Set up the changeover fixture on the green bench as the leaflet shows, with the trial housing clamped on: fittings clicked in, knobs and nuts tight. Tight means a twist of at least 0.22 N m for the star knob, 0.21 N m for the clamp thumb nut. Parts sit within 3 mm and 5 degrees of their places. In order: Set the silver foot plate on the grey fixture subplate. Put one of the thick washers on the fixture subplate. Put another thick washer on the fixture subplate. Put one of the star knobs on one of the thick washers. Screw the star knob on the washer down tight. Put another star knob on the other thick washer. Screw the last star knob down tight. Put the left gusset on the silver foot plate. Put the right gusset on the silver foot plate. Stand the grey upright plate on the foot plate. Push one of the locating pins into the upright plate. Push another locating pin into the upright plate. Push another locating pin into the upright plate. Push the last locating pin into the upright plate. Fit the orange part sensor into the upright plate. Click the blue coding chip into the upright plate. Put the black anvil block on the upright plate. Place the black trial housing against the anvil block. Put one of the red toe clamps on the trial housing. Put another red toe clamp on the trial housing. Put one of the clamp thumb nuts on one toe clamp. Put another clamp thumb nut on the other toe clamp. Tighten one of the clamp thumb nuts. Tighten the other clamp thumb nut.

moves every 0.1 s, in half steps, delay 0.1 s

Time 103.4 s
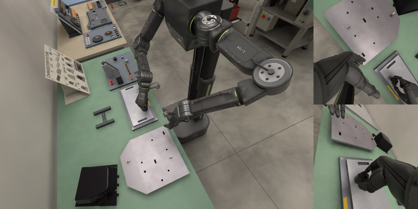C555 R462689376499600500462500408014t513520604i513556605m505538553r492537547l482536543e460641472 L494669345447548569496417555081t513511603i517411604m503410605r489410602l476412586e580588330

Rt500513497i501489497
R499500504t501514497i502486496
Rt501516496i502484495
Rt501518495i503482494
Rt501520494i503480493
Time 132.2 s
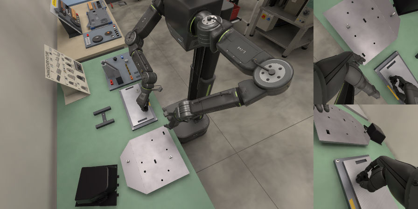C555 R463689376500600500440500420010t510524604i514557605m506536554r492534549l482534545e451628466 L494669345447548569496416555081t513511603i517411604m503410605r489410602l476412586e580588330

hold
Rt510543472i508458473r500501499
R499498502499506502500
R499498502499530502500e529528491
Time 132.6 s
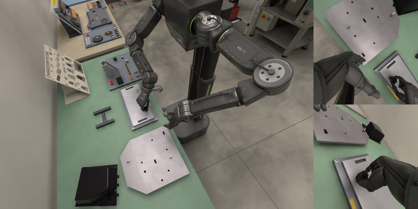C555 R463689377500600500438500421010t514525604i513558605m506537553r492535547l482535543e452629465 L494669345447548569496417555081t513511603i517411604m503410605r489410602l476412586e580588330

R499498502500558500500
R504498498501578498500e535496444
R503498500500582500500e508422405
R497498500500562503500e494406412
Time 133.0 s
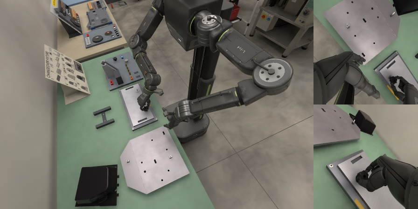C555 R463690377501600500417501444010t514526603i513559604m506537553r492535547l482535543e457632462 L494669345447548569496417555081t513511603i517411604m503410605r489410602l476412586e580588330

Rt508540473i510456472r500501500
hold
hold
hold
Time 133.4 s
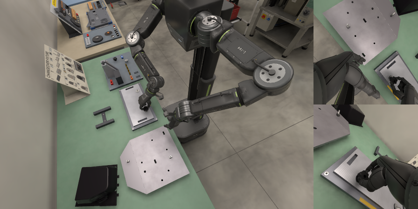C555 R464690376500600500407500462010t513526603i512559604m506537553r492536547l482535543e456621452 L494669345447548569496416555081t513511603i517411604m503410605r489410602l476412586e580588330

hold
Rt503524490i504475491
Rt499500500i500500501
Rt499500500i500501500
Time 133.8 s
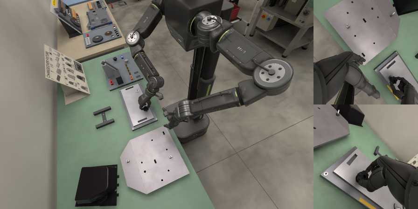C555 R463690376500600500407500463011t514524604i512558604m506537553r492536547l482535543e456620451 L494669345447548569496417555081t513511603i517411604m503410605r489410602l476412586e580588330

Rt499500500i500503500
Rt500501499
Rt500500499i500503500
Rt499492499i500507500m500499503r500498502l500500502
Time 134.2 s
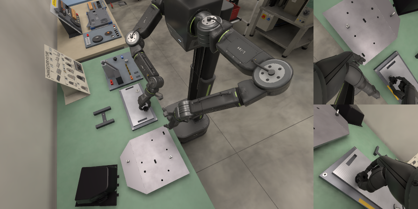C555 R463689376500600500407500463016t514520604i512561604m506537553r492536547l482535543e456620451 L494669345447548569496417555081t513511603i517411604m503410605r489410602l476412586e580588330

R500498503t498490500i500506501m500500505r500499503l500499503
Rt498490501i500503501m500500506r500498506l500499505
Rt499497501i500499501m500500505
R503498502500478500500t500501501m499500504r500500503e493508517
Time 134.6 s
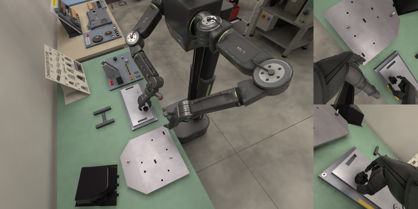C555 R463689376500600500407500463029t512510604i512567605m506537558r492534552l482534547e456620451 L493669345447548569496417555081t513511603i517411604m503410605r489410602l476412586e580588330

R503500502500440500500m499500503r500500502l500500501e479526551
R502500504500406500500r500500502l500500501e469540581
R499498504498386499500m500500501
R498498506497378500500l501499502
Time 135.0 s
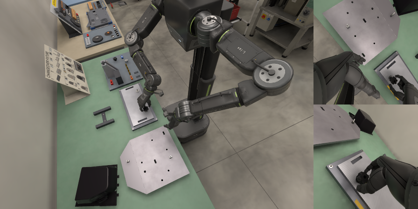C555 R463690376500600501425501434026t512512605i512566606m505537562r492534555l481534549e453623458 L494669345447548569496416555081t513511603i517411604m503410605r489410602l476412586e580588330

R499498504497376500500
R500496503497396500500
R500494500498434499500
hold
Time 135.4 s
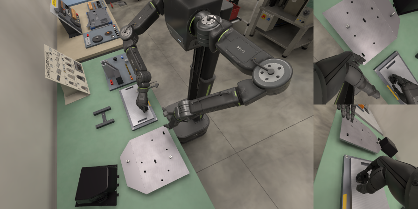C555 R463690377499600501480501402026t512512605i512566606m505537562r492534555l482533550e446619466 L493669345447548569496417555081t513511603i517411604m503410605r489410602l476412586e580588330

hold
R500498503498498499500t500505500i500494500
hold
Rt500505500i500493500
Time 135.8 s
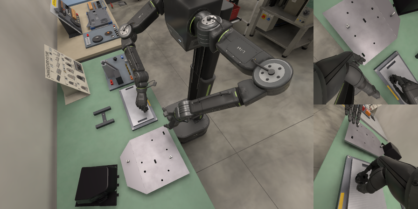C555 R463689376499600500488500401023t512515605i512563606m505537562r492534555l482533550e444616466 L494669345447548569496417555081t513511603i517411604m503410605r489410602l476412586e580588330

Rt500505500i500493500
Rt500505500i500495500
Rt500505499i500498499
Rt501510498i502487497l500500499
Rt503529489i506469487m500500498r500500498l500500498
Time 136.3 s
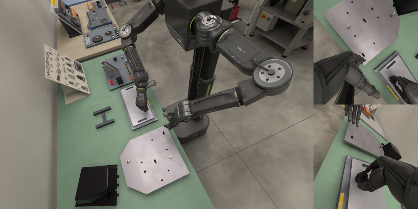C555 R463689376500600500488500401016t513520605i512559606m505537562r492534555l482533550e444617466 L494669345447548569496417555081t513511603i517411604m503410605r489410602l476412586e580588330

Rt506543477i510456473m500500497
Rt506545472i511454467r500500497l501500498
R502498504500516500500i511455468m500500497l501500498
R502498504500546500500r500500498
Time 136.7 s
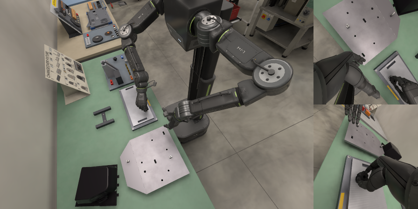C555 R463690377500600500488500401011t514524604i512557605m505537559r492534553l483533548e444617466 L494669345447548569496417555081t513511603i517411604m503410605r489410602l476412586e580588330

R502496501500574500500t505541474i511453468m500500497r500500498l500500498
R500496500499590502500i511453467r500500498l500500498e539552483
R498496499499580502500
R497496500499552502500t509540475i510453469m500500498r500500498l500501498
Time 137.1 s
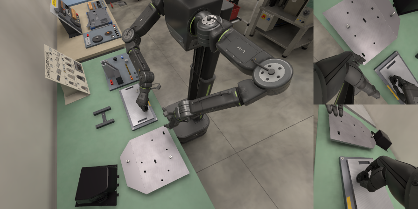C555 R464690377500600501451501413010t509525603i513559605m505537556r492534551l483533546e448624466 L494669345447548569496417555081t513511603i517411604m503410605r489410602l476412586e580588330

R496496502499526502500
Rt513541474i509453468m500500498r500501498
hold
hold
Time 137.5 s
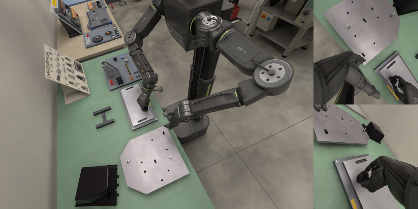C555 R464690376500600500438500422010t507526603i514558605m505537554r492534548l482534544e451627464 L494669345447548569496417555081t513511603i517411604m503410605r489410602l476412586e580588330

R496496502500520500500t513541474i509453469m500501499r499501499l500501499e518520496
R496496502500538500500e539542493
R496496502500552500500e553554488
R495496504499554502500t514541473i509453468r500501499
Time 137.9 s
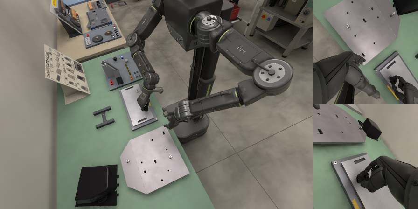C555 R464690376500600500429500430010t508525603i514558605m505538553r491535548l482535543e453630464 L494669345447548569496417555081t513511603i517411604m503410605r489410602l476412586e580588330

R495496504500542503500
Rt515541473i509453469
hold
hold
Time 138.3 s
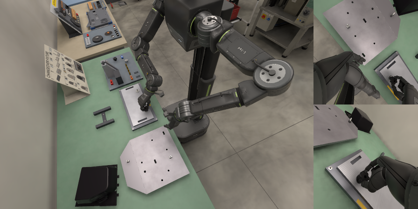C555 R464690376499600500416499446010t506526603i515558605m505538553r492536547l482535543e460635462 L494669345447548569496416555081t513511603i517411604m503410605r489410602l476412586e580588330

Rt518541473i509454469
hold
R499496502501516498500e482452467
R500496503501542498500e471384416
R497496505500556500500t519541472i510454469e480364397
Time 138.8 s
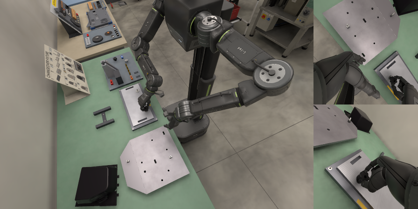C555 R464690376500600500415499447009t506526603i515558605m505538553r492536547l482535543e459634461 L494669345447548569496417555081t513511603i517411604m503410605r489410602l476412586e580588330

R493496507502548501500
Re505450459
hold
hold
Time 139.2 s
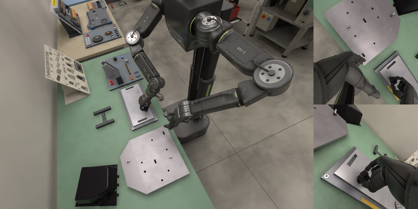C555 R464690376500600499405499468009t504527602i515558605m505538553r492536547l482535543e456617449 L494669345447548570496416555081t513511603i517411604m503410605r489410602l476412586e580588330

hold
Rt520538477i507454471
Rt510517495i501477492
Rt500499500i500501500
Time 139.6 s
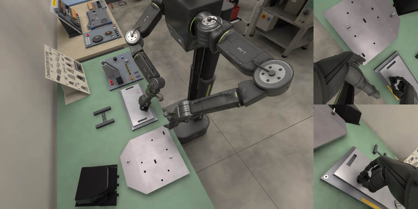C555 R464690376500600499405500469009t504527602i516558605m505538553r492536547l482535543e456616448 L494669345447548569496416555081t513511603i517411604m503410605r489410602l476412586e580588330

hold
Rt499500499i499504500
Rt500500499i499503500
Rt500498499i499504500
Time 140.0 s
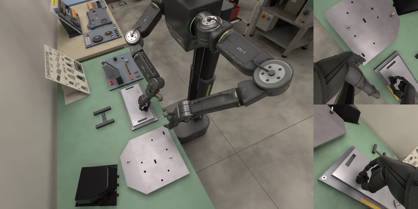C555 R463690376500600500405500470014t504522603i517561605m505538553r492536547l482535543e456616448 L493669345447548569496416555081t513511603i517411604m503410605r489410602l476412586e580588330

Rt504489500i497509500m500499504r500498502l500498502
Rt507488501i497510500m500498506r500498505l500499504
R502498501t507492502i497505500m500499506r500499504l500499504
R502498501500498500500t504499501i498499500m500500505r500500503
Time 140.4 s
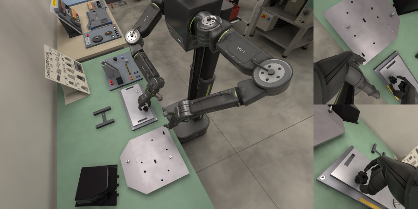C555 R463690377500600500404500471026t508514603i515569605m505537556r492534549l482533545e457616448 L493669345447548569496417555081t513511603i517411604m503410605r489410602l476412586e580588330

R502498501500472500500i499496500m500501504r500500502e487512522
R502498504500438500500t501502500i500496500l500500501e470528552
R502498504500410500500i500497500r500500502l500500501e462540578
R499498504498398499500l500500501e464544589
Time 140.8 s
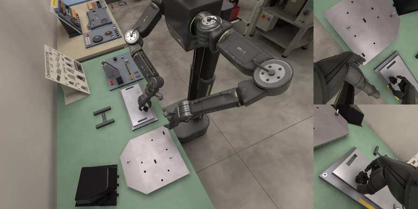C555 R463690376500600501409500458027t512513604i513567605m505537562r492534553l482533547e455617451 L494669345447548569496416555081t513511603i517411604m503410605r489410602l476412586e580588330

R498498503497392500500r500500502l501500501
R499498504497390500500l501500501
R500498503497390500500l500500501
R502498501498392499500r500500501l500500501
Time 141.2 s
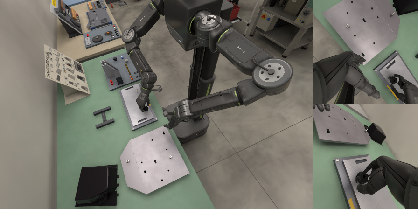C555 R463690377500600501448501414026t512513604i513566605m505537562r492534555l482533549e448621463 L493669345447548569496417555081t513511603i517411604m503410605r489410602l476412586e580588330

R499496502498420499500
R499494502496454499500
hold
R500498503498494499500t500501500i500498500
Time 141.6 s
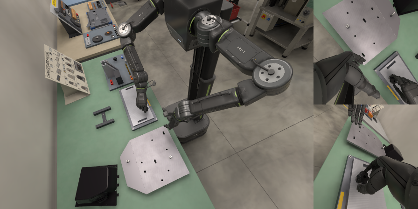C555 R463690376499600500495500400026t512513604i513566605m505537562r492534555l482533550e443613464 L494669345447548569496416555081t513511603i517411604m503410605r489410602l476412586e580588330

Rt500505500i500495500
hold
Ri500495500
Rt500504500i499500500
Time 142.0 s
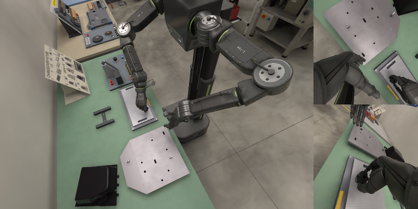C555 R463690376500600500498500400021t512516604i513563605m505537562r492534555l482533550e443612464 L494669345447548569496417555081t513511603i517411604m503410605r489410602l476412586e580588330

Ri500501500
Rt500499500i500499500
Rt501514497i502483496m500500499r500500499
Rt504531488i505467487m500500497r500500497l500500498
Rt504534486i505464484l501500498
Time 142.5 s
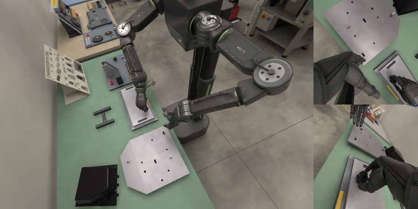C555 R463690376500600500498500400016t512520604i513560605m505537562r492534555l482533550e443612464 L494669345447548569496417555081t513511603i517411604m503410605r489410602l476412586e580588330

R502498504500502500500t506537482i506462480m500500497
R501498506500526500500t508540479i507460477m500500497r500500498l501501498
R501498506500556500500t511542475i506459473r500500498l500500498e515542506
R498498503500582500500m500500497r500500498l500500498
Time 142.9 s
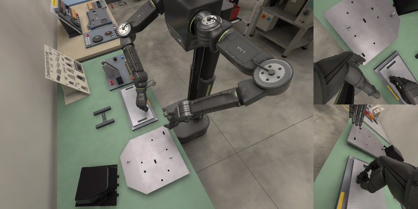C555 R463690376500600500491500400011t506524603i515556605m505537558r492534552l483534547e443613465 L494669345447548569496417555081t513511603i517411604m503410605r489410602l476412586e580588330

R498496503499592502500t516543473i507457471r500500498l500500498
R495496504499574502500t516542474i505457470m500500498r500500498
R492496504500546503500t517539476m500500498r500500498l500500498
R491496506
